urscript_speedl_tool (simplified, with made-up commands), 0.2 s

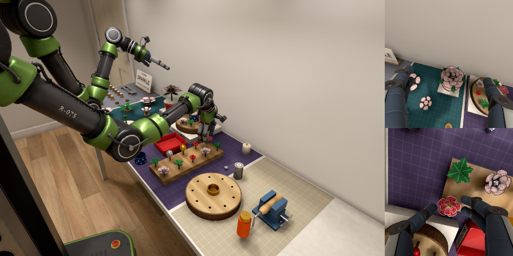R 64 537 843, 0 100 0, -53 0 -85, 44, tips 0 -31 145, 12 30 146, -12 30 146. L -182 296 1149, 52 64 56, 74 0 -68, 126, tips 0 75 145, 12 -74 147, -12 -74 147. Base. Camera 597, 0 50 86, 100 1 0

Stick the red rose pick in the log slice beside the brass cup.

right: speedl(in_tool([0.000, -0.002, 0.003, 0.00, 0.00, 0.00]), a=5)
right: rq_move(183)
right: set_thumb([0.000, 0.025, 0.000])
right: set_index([0.000, -0.026, 0.000])
right: set_middle([0.000, -0.019, 0.000])
left: speedl(in_tool([0.000, 0.000, 0.000, 0.00, 0.00, 0.00]), a=5)
left: rq_move(0)
left: set_thumb([0.000, 0.000, 0.000])
left: set_index([0.000, 0.000, 0.000])
left: set_middle([0.000, 0.000, 0.000])
set_base([0.000, 0.000, 0.00])
